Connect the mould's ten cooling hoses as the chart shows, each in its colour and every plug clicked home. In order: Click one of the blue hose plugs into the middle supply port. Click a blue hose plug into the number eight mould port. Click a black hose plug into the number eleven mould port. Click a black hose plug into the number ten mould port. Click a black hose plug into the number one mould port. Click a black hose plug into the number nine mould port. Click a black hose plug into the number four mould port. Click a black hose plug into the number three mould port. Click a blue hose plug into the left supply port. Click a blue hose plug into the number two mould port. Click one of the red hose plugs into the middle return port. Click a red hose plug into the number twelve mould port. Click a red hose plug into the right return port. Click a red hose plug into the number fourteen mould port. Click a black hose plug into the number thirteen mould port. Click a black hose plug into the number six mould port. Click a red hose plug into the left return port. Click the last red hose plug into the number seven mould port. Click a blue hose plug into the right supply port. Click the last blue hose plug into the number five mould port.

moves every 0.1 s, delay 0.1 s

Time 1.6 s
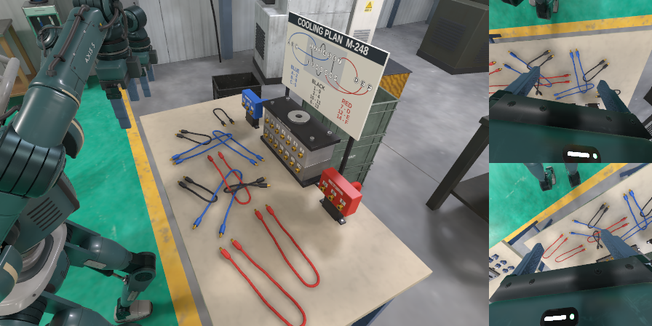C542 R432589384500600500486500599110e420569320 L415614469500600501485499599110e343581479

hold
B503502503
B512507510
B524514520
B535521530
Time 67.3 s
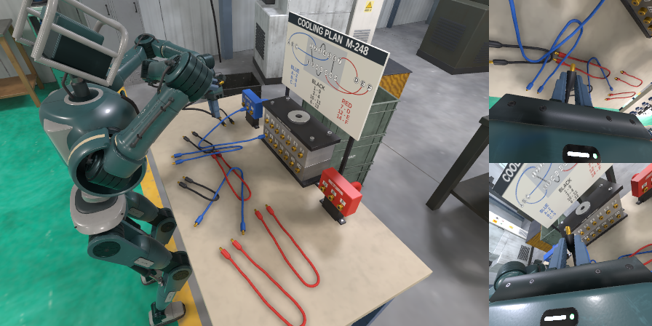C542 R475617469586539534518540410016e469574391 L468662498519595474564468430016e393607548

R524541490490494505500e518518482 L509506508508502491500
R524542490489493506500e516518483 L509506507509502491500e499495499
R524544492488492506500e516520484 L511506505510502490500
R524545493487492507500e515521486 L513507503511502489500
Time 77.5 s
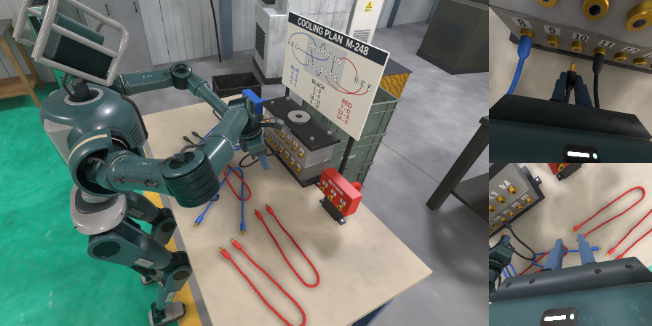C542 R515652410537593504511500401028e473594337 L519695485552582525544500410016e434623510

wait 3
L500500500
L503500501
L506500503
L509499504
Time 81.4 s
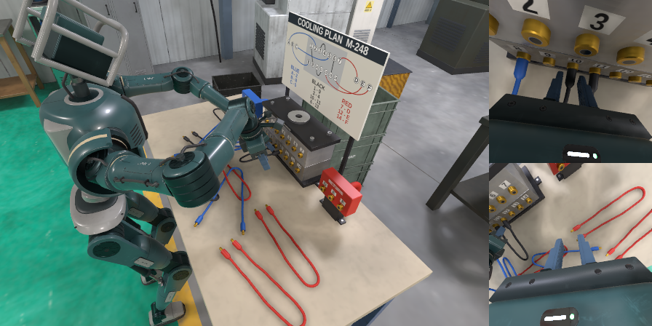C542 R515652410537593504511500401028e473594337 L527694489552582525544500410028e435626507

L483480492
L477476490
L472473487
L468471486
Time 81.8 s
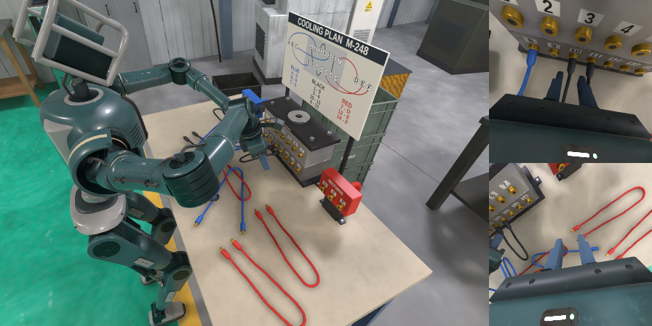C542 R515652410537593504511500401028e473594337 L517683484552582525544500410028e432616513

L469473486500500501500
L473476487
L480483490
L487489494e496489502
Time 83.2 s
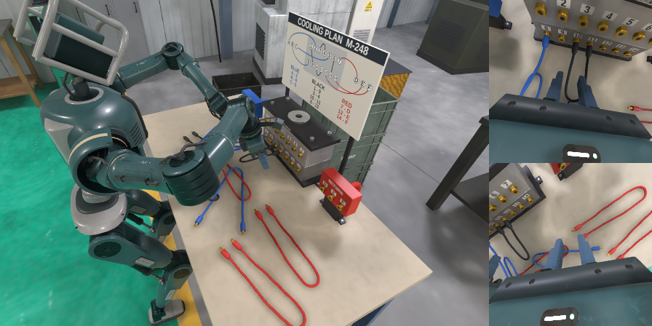C542 R514652413537593504511500401028e472594340 L503671481551582525544500410028e427606521

B506528500
B507531500
B507533500
B507534500
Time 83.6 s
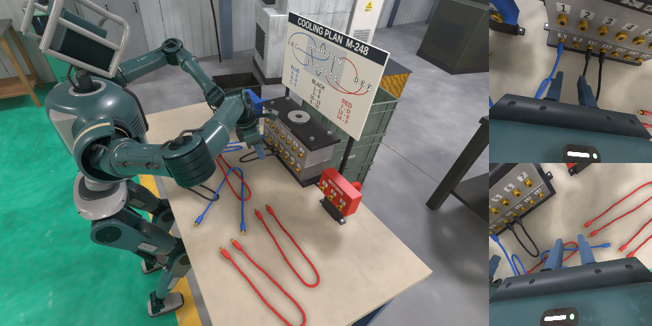C542 R511652426537593504511500401028e469594353 L500671494551582525544500410028e424606533

B507533500
B507529500
B506525501
B505520501
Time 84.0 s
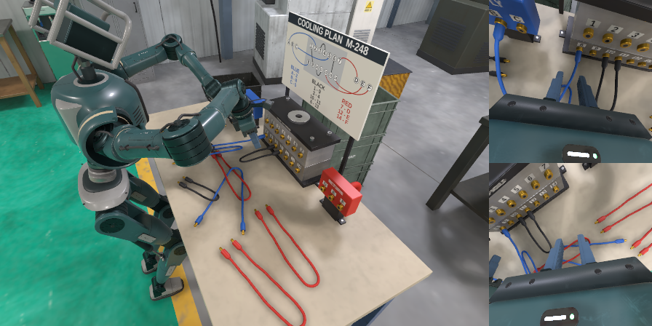C542 R508652438537593504511499401028e467594364 L498671506551582525544500410028e422606544

B503513500
B501506500
hold
hold
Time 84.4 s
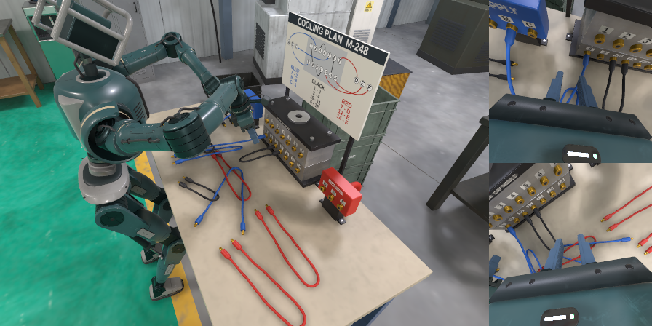C542 R507652443537593504511499401028e466594370 L496671511551582525544500410028e420606550

hold
hold
L495501501500504500500
L489503503500508500503
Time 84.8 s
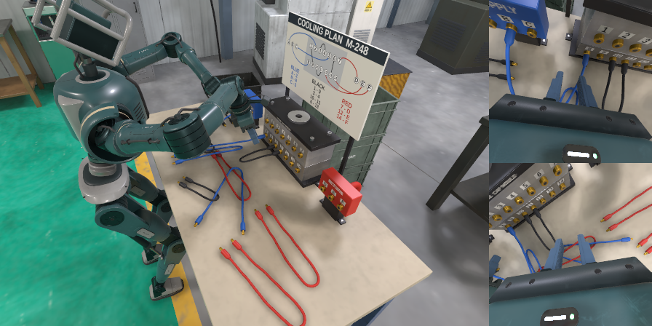C542 R507652443537593504511500401028e466594370 L496671511552582525543500410028e420606550

L479506509500515500500
L471508514500521501500
L465509521500527501500
L464508527500531501500
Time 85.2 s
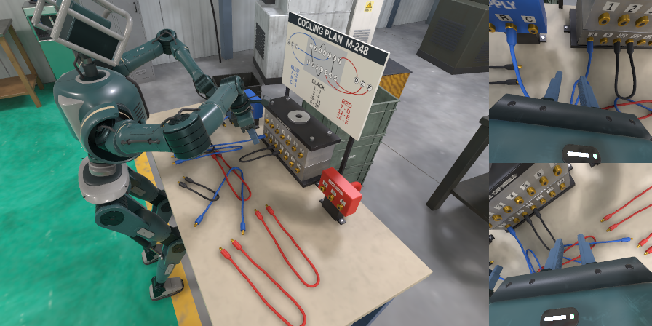C542 R507652443537593504511500401028e466594370 L484675517556582508514500401031e408607566

L467506534500532501500e442501543
L472504539500531501500e443496533
L479502538499528501500e451498524
L485501535500525501500e461507518
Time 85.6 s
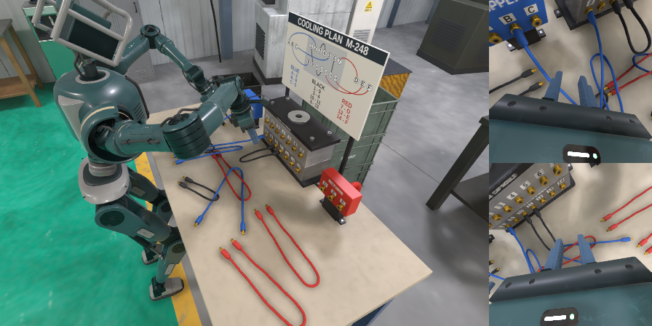C542 R507652443537593504511500401028e466595370 L472676532554582482469500405031e385607581

L490501534500524501500e469520515
L494504536500525501500e478533512
L497508537500526500500e486535508
L503517538500527500500e502533502
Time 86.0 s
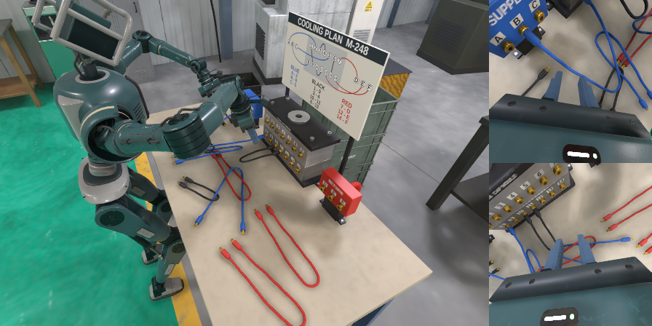C542 R507652443537593504511500401028e466594370 L469678548544583465438500421031e375618586

L510525539500526500500e517526496
L514530533500523500500e529522491
L515530527500519500500
L512524518500514500500
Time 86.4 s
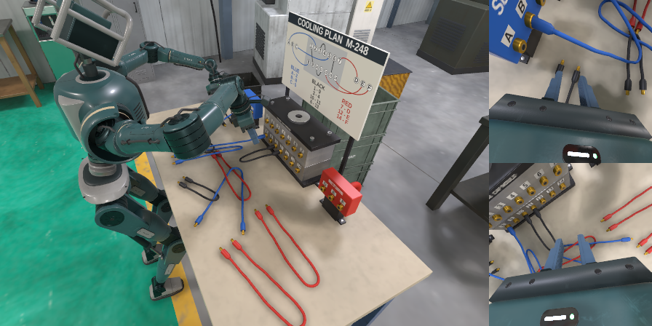C542 R507652443537593504511500401028e466595370 L473690562529583452416499446031e385629583

L508516512501509499500
L504508506
hold
hold
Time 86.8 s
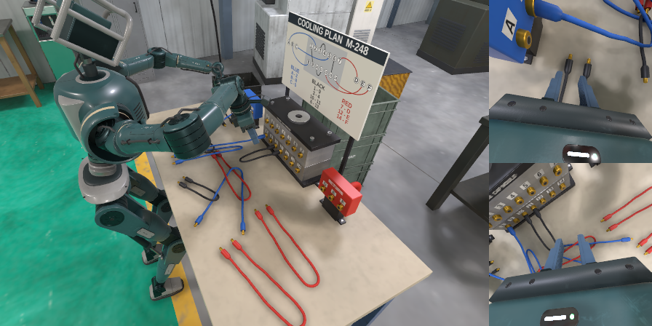C542 R507652443537593504511500401028e466595370 L475694565526583450412500453031e390632580

hold
hold
L502504498
L505508495
L508515490499501500500
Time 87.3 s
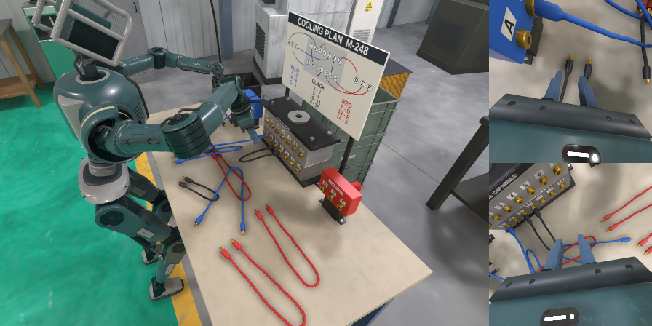C542 R507652443537593504511500401028e466595370 L476695565526583450412500453031e390632580

L509519488
L508521487
L507519488
L505514490
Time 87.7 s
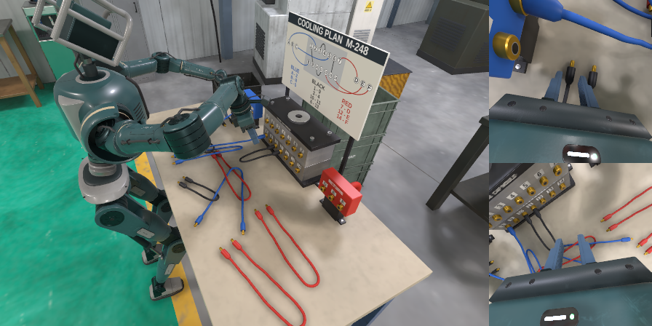C542 R507652443537593504511500401028e466595370 L480704559526582450411500454031e395637577

L503509495
L501504498
L500501499499500500500
L500500499499500500469
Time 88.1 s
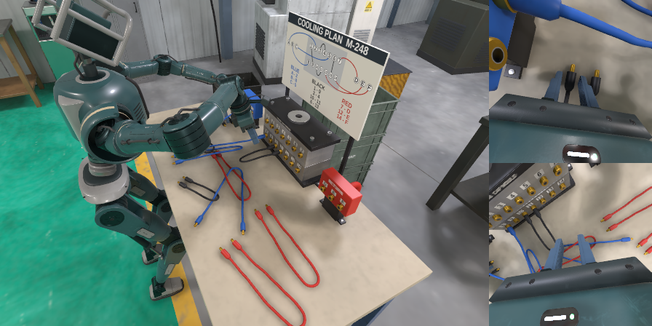C542 R507652443537593504511500401028e466595370 L481706558526582450411500454031e396639576

hold
hold
hold
hold
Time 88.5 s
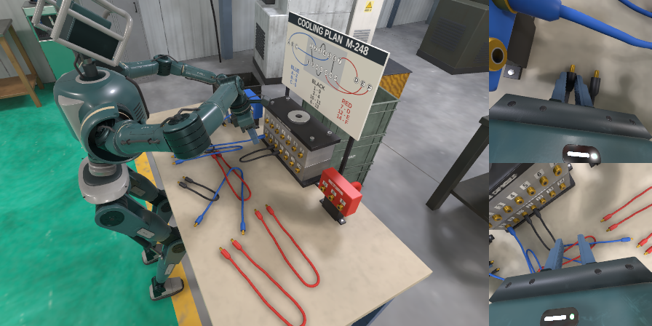C542 R507652443537593504511500401028e466595370 L481706558526582449411499454016e396639576

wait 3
L500498502
L499496504
L497491506
L496487508
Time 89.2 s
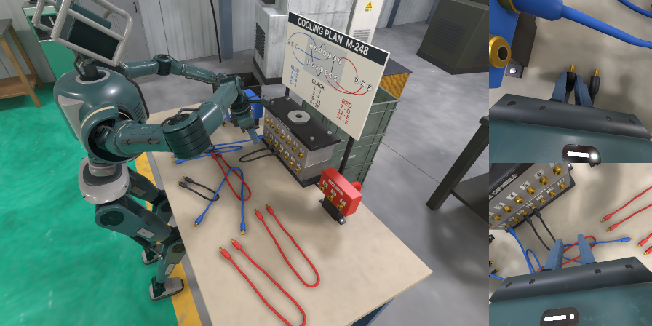C542 R507652443537593504511500401028e466595370 L480705559526582449411499454016e396639576

L495482511
L494478514
L492474516
L490469516
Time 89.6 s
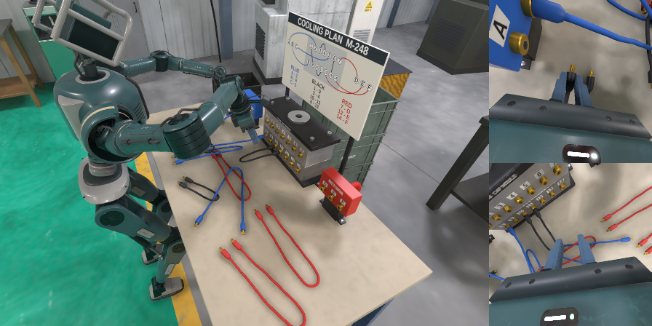C542 R507652443537593504511500401028e466595370 L478697564526582449411500454016e393635578

L489466514500499500500
L489463511500497499500
L488460506499496499500e479479510
L487458501498495499500
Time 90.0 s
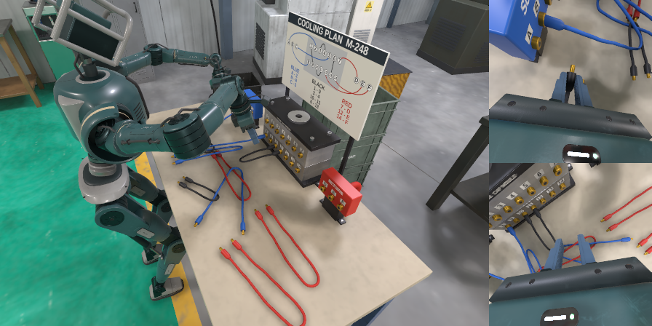C542 R507652443537593504511500401028e466595370 L472680569529581449413501451016e384626584

L487456495498494498500
L487454491497492498500
L487452488497491497500
L486452485496491497500
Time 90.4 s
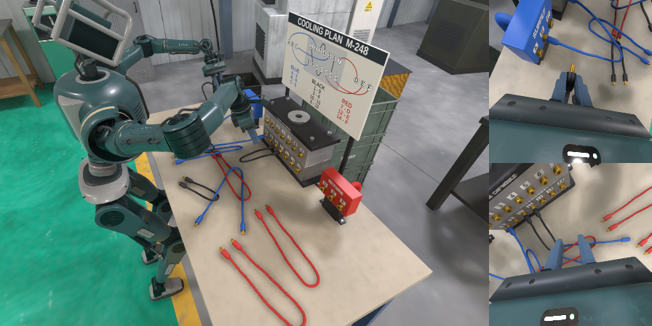C542 R507652443537593504511500401028e466595370 L467660566538578450419501441016e372619587

L487451483496490497500
L488453482496489497500
L489456480496488496500e477488501
L490460479495488496500e479488500
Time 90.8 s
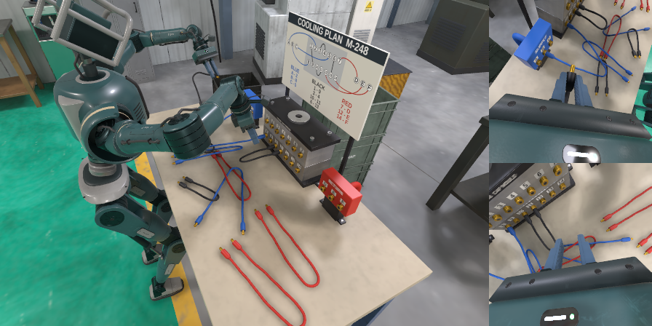C542 R507652443537593504511500401028e466594370 L462640558550573453430502428016e362614588

L493466477494486495500
L496472475494484495500
L499479473493482494500
L502486472492481494500
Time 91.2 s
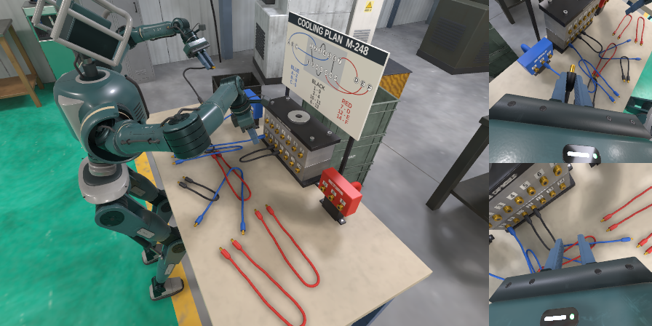C542 R507652443537593504511500401028e466594370 L460627547566564460449499414016e355611588

R499499502501499502500 L505492471492479494500
R497499505502499506503 L508495470491478493500
R494498510504498510500 L510498470491479493500
R491497516506496514500 L512500471491479494500
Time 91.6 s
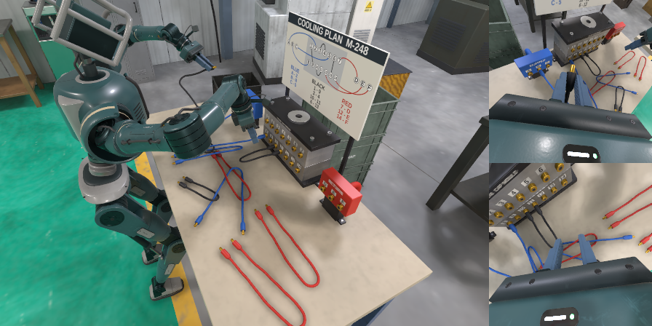C542 R506651445529595507513504401031e466595371 L463625534581553476476492403016e357608587

R487496523508495518500 L513500471491478494500
R483495527509494521500 L513500470491477493500
R482494530510492521500 L512500470491477493500
R483494530510492520500 L510501470490477493500
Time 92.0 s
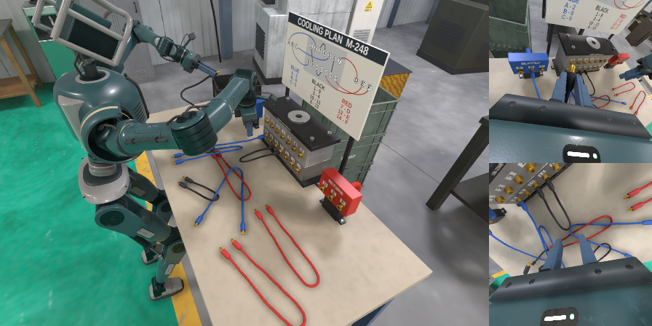C542 R500649454504598519518518403031e469596374 L468626523589546495504482402016e370603585

R484497527509493517500e509505516 L509502471490477494500
R484499526508493515500 L507504471490477495500
R486502524506495510500 L505505473491478496500
R487505522504497506500 L503506475491479496500e550492454
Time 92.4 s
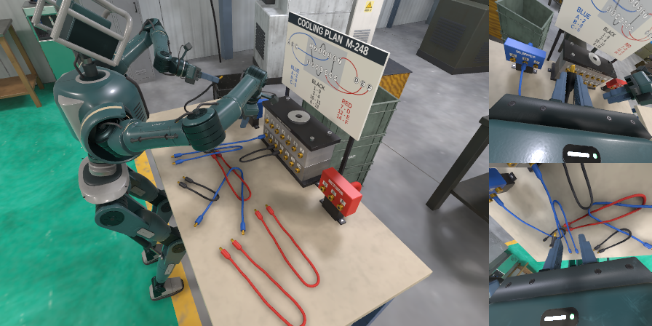C542 R494648466478593530522535409031e473598382 L471627510590540519533468411016e396599572

R488507520 L501506479492481497500e538488455
R490507518 L500505482494483498500e527484458
R492506513500500500500 L500504486495486499500e518484464
R495504508 L500503490496489499500e510485472
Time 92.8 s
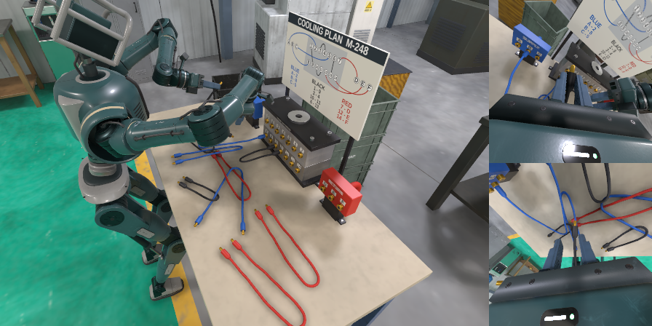C542 R489651475474591532522538410031e476600388 L472630501582539541556458428016e415592550

R498502504 L500502493497493499500e505487480
L500501496498496500500e502491486
L500500498499498500500e500494495
hold
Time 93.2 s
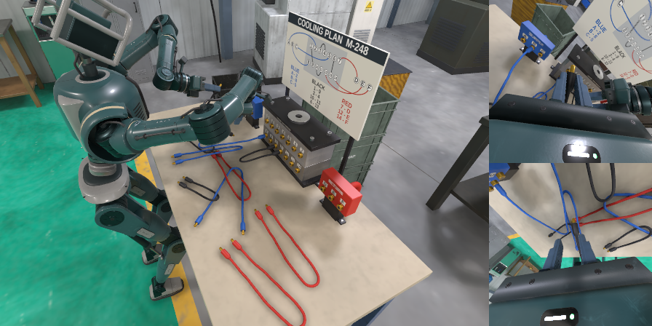C542 R489652476474591532522538410031e476600389 L472630499579540546561455434016e416588544

hold
hold
hold
hold
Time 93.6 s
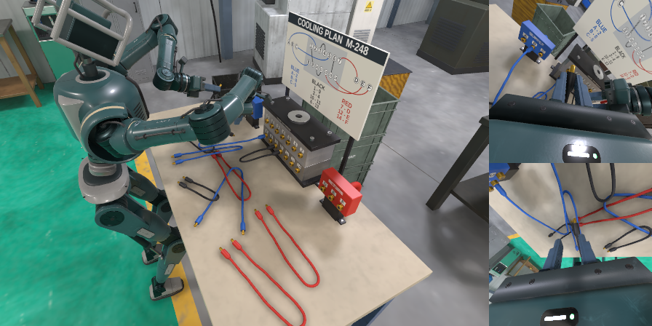C542 R489652476474591532522538410031e476600389 L472630499579540546560455434016e416588544

hold
hold
hold
hold
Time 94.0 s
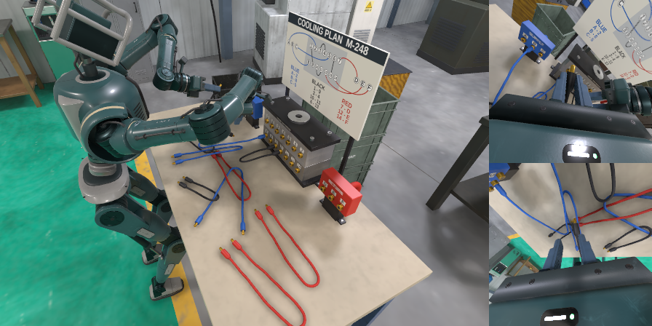C542 R489652476474591532522538410031e476600389 L472630499579540546560455434016e416588544

hold
hold
hold
hold
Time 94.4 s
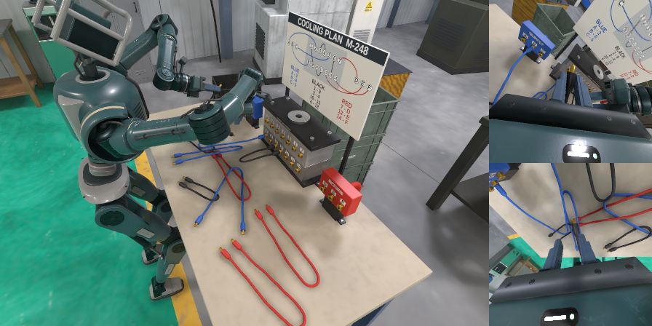C542 R489652476474591532522538410031e476600389 L472630499579540546560455434016e416588544

hold
hold
hold
R498505500
R496511500500501500500
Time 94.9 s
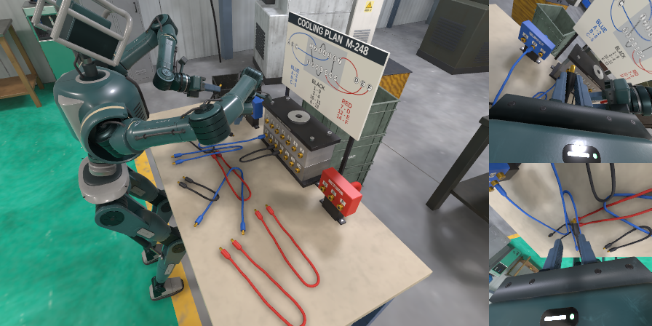C542 R489652476474591532522538410031e476600389 L472630499579540546560455434016e416588544

R493519500500502500500
R491524501500502500503
R490527502500502500500
R491526503
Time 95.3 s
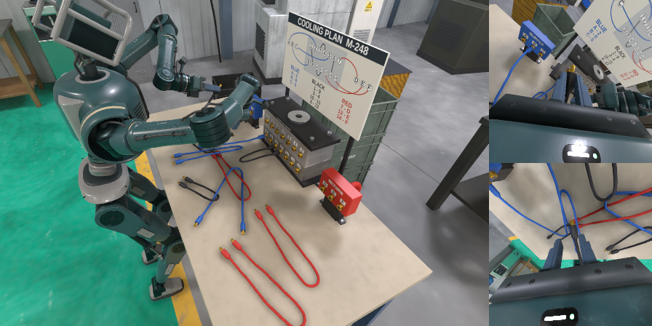C542 R486659476475591532520538410033e476602388 L472630499579540546560455434016e416588544

R492523505
R494521506
R496515505
R497510504
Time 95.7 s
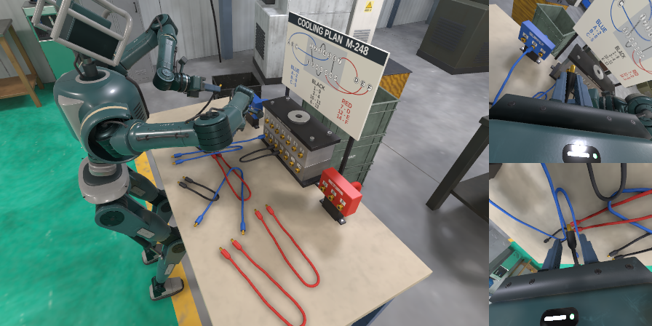C542 R483669478475591533519538409034e478605389 L472630499579540546560455434016e416588544

hold
hold
hold
R500500500500500500466
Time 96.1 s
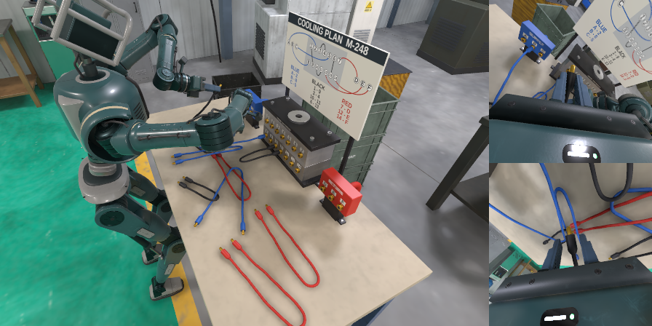C542 R482672479475591533519538409034e478606391 L472630499579540546560455434016e416588544

hold
hold
hold
hold
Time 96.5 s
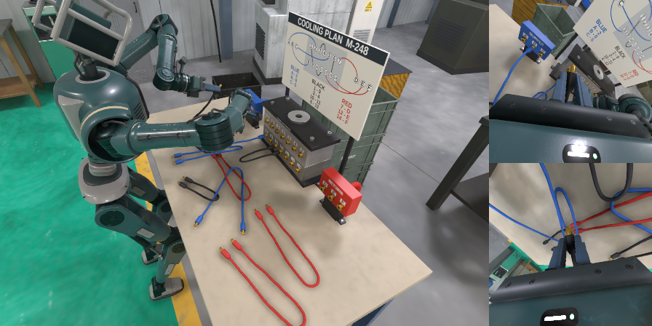C542 R482672479475591533519538409017e478606391 L472630499579540546560455434016e416588544

hold
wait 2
R502500499500500498500e499495500 L499504504499501501500
R505500498500500495500 L499510509499502503500
R508501497499499490500 L499518516499505506500
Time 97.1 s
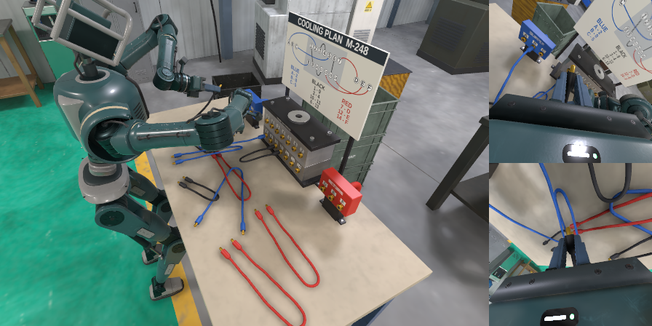C542 R482672479477592533520537409017e478606391 L472631500579541545560455434016e416588544

R510501496499499486500 L499526522499507509500
R512501497498498482500 L499531526499509511500
R514501498498498480500 L500534526499511513500
R513500501498498478500 L501536524499512514500
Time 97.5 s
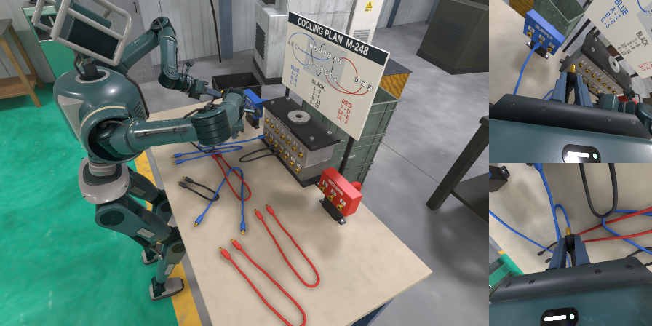C542 R487672478498595530530530409017e477601390 L471643509577553535558463428016e411593557

R511499504498498476500 L502536521499512515500e478515528
R510499506497497475500 L502535518499512515500e480513523
R511500507497497475500 L503533517499512515500e483513519
R512503508498498478500e501496519 L504532516499512514500e487512514
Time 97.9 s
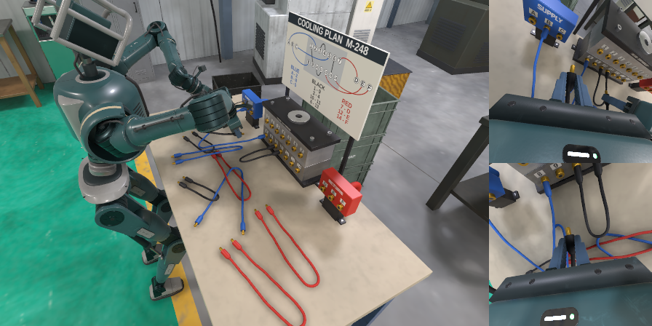C542 R492672480530591527540514409017e475594395 L472658518569569521551473419016e402601569

R513507509499498481500e505508517 L506528515499510512500
R516515510499498487500e507514517 L510522513500507509500
R520522511499499492500 L514517511501504506500
R523529512 L516513509501502503500
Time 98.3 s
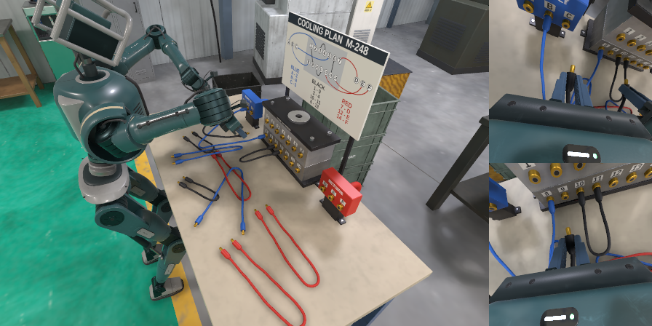C542 R499678484551582526544501410016e478597405 L477670525559580512544480412016e399606573

R524532512500499499500e509529512 L517510509501501501500
R523530512e509533508 L517508508501500501500
R522525511 L516507507
R519519510 L513506506
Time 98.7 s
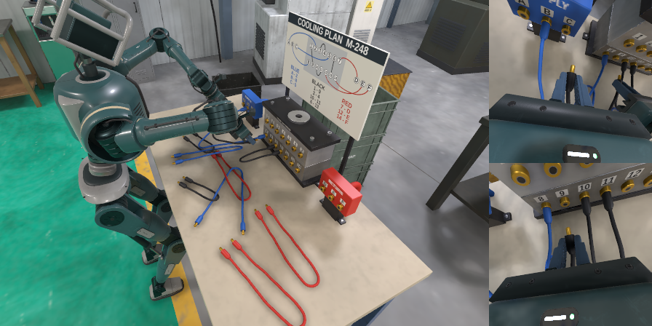C542 R508689489551582526544500410016e480607409 L483674528558581513544482412016e401608572

R516514508 L510506506
R511509505 L507504504
R507505503 L505502502
hold
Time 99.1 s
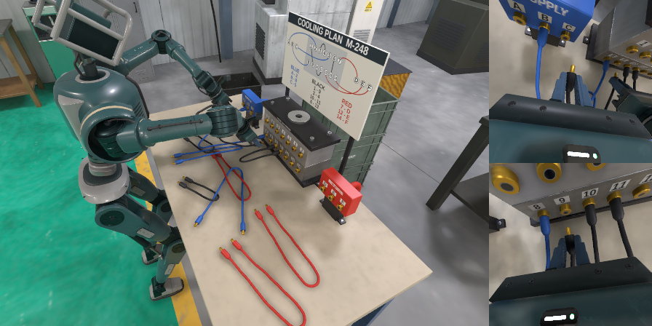C542 R514695492551582526544500410017e481613413 L488676530558581513544482412016e404610571

R501501501 L500500500
R501500500
hold
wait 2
R503500501
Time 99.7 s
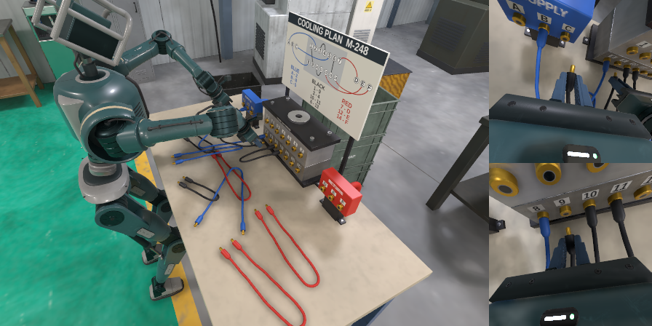C542 R515695492551582526544500410017e481613413 L488676530558581513544482412016e404610571

R507500502
R510501504
R511500505
R511500505
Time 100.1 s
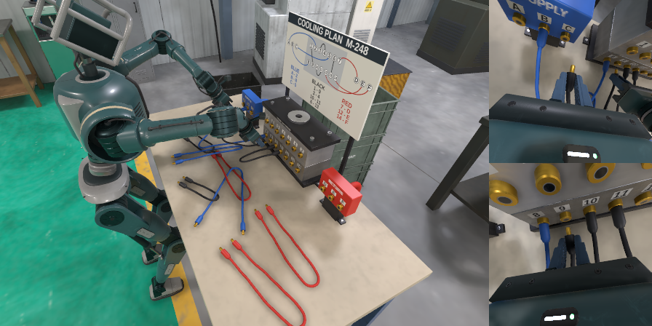C542 R518695493551582526544500410016e481614414 L488676530558581513544482412016e404610571

R510500505e499499506
R509500505
R509500505
R509501505
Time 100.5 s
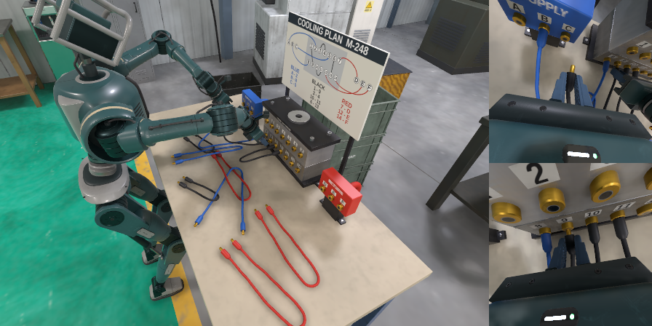C542 R522695495551582526544500410016e481614417 L488676530558581513544482412016e404610571

R510501505
R510501505
R510501505
R508501504
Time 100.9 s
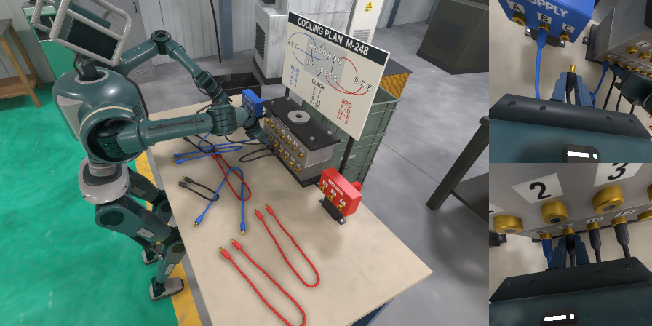C542 R524695496551582525544500410017e481615418 L487676530558580513544482412016e404610571

hold
hold
R503501501
R499501500
R499501499
